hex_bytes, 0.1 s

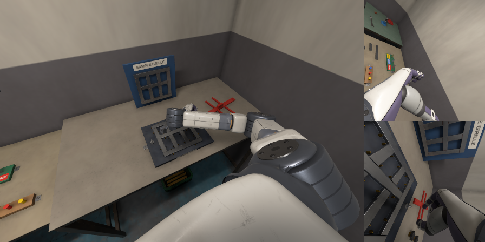R 73 539 499, 69 71 15, -21 0 98, 17, tips 15 25 124, 15 70 126, 7 43 74, -10 40 66, -21 39 60. L -459 183 231, -10 10 99, 97 -20 12, 96, tips 15 12 123, 21 -106 124, 4 -106 125, -13 -107 122, -28 -104 102. Base. Head -37 48. Camera 645, 0 74 67, 100 0 0

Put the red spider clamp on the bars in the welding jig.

7F77FA7FD8057E97FAD388008008008008008008008008008008008008008008008008008008008008000008008008008008008008008008008008008008008008007BC807753800800
